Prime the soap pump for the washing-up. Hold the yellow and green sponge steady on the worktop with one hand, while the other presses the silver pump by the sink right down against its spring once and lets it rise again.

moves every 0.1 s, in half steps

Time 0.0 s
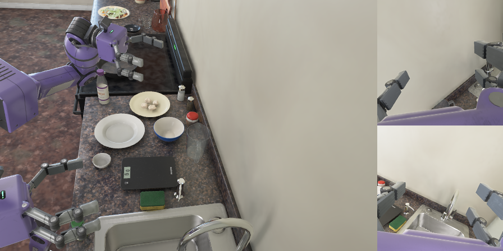C543 R465615328589507546546491412128e360635237 L486603435594507467466512407128e405666501

hold
R500504502 L502506498500500502500
R502512508498498500500 L502514494500500504500
R504526516494496502500 L506528486498500506500
R505538526490496504460 L511544478496500512500
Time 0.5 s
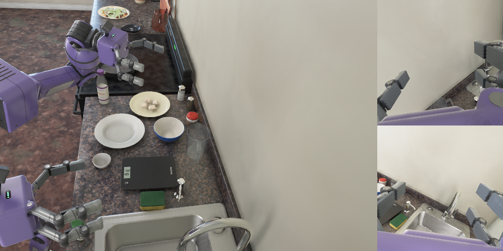C543 R465618330588508547548489413128e362636237 L487606433594509467466511407128e405667501

R507554536486494504460 L515562468496500518500
R509570546482492504460 L517578460493500520460
R509578552480492505460 L519586456493500522460
R511580554478492505460 L521590455493500524460
R511580554478490505460 L523592455493500526460e510490498
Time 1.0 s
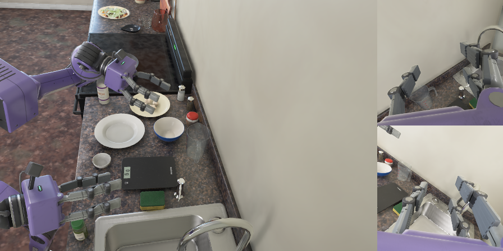C543 R468639344583522551555475420045e375643241 L492630421590527466466497406088e406668500

R513582552480490505470 L525592455493502526460e512488498
R513580552480492505500 L525590453493502526460
R515582554480492507500 L527590453493500526460
R517580554478490507500e557532536 L531588455491500526500
R517580554478490505500e555532539 L531586455491502524500
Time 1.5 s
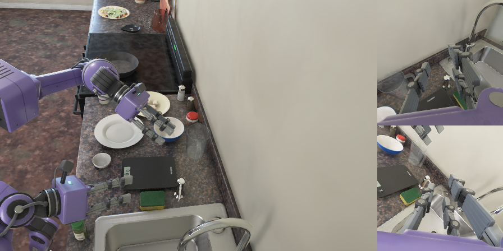C543 R472661359577536552563463432025e391653250 L500655409581545463468482407045e413665498

R517578552480492505500e555526543 L531578459493502522500
R519578553480492505500e553522545 L531566463495500520500
R523578555480490505500e553512545 L527554469496500518500
R525574553480490505500e557490548 L523542477496502514500
R523568549480492505500e555474543 L516530484496502510500
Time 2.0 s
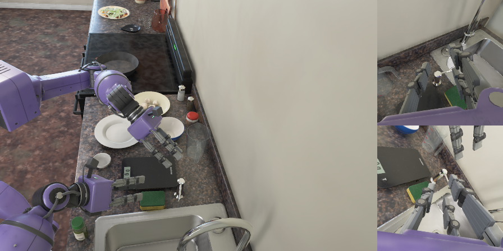C543 R478681373572548550570455444025e406657262 L507670400573556461471474408045e422664493

R523558543482494504500e551466543 L512516490
R521546533486494504500 L506506494498500502500
R517538524490496504500e529486531 L502502498500500502500
R512526518494496504500e521484523
R508514512496498502500e518478518 L500500500
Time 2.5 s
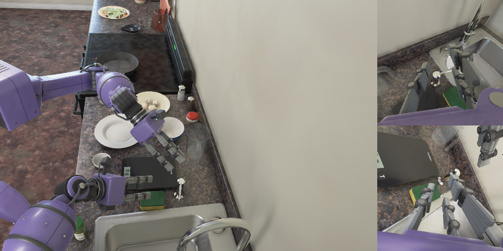C543 R483693382567557548574451454025e416651272 L509673399572558461472472408045e423665491

R504508504
R502502502498500500500
hold
hold
L500500500500500500460
R506502504 L504502498500500500460
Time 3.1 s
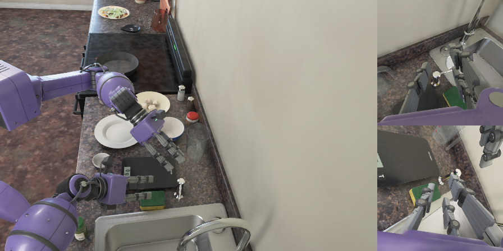C543 R484694382567557547574451454025e417649273 L509673399572557461472472408045e423665491

R514506510 L508506498500500500460
R522516517500500502500 L516514496
R527528521 L522522495500500500460
R524540519498500502500e517506528 L526526493
R516548512498500502500e513500522 L526528495
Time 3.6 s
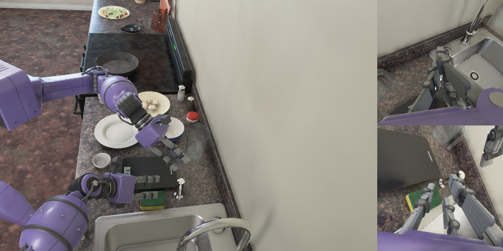C543 R489700387566559546575451455025e421651279 L513677397572558461472472408001e425667489

R510548506e508510516 L522528495
R504548502e502522510 L520528495
R500540500498500502500e500524508 L518530494
R500528500 L514528496
R500522500 L508522498
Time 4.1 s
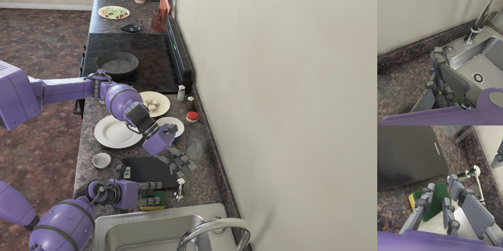C543 R491710388566560546575451455025e422655282 L519684396572558461472472408000e427672486

R500518500500500502490 L506520500
L504516500
L502510500
hold
hold
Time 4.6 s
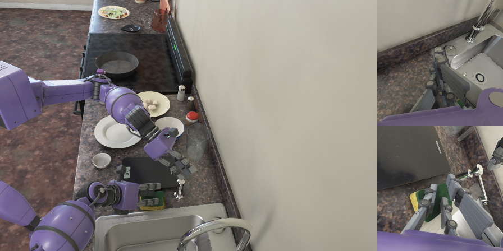C543 R491712388566560546575451456016e422656282 L519688396572557461472472408000e426674486

R498510498500500502497
hold
hold
R500508500
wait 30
R498510500 L502504500
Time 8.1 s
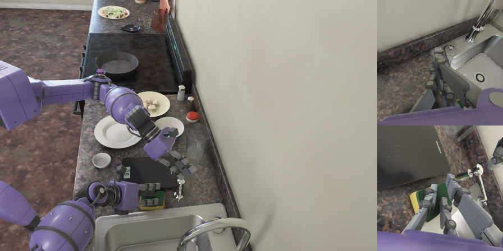C543 R491712388566560546575451456013e422656282 L519688396572557461472472408000e426674486

L502508500
L500516500
R500512500 L500522500
L502526500
L502526500
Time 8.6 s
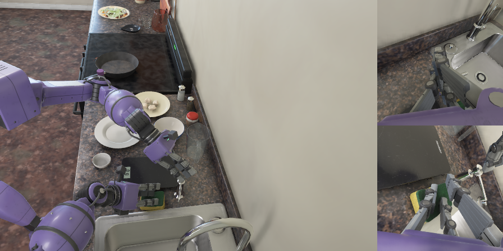C543 R491712388566559546575451456013e422656282 L519692396572557460472472408000e425676485

L502532500
L502538500
L502540500
L502542500
L502542500
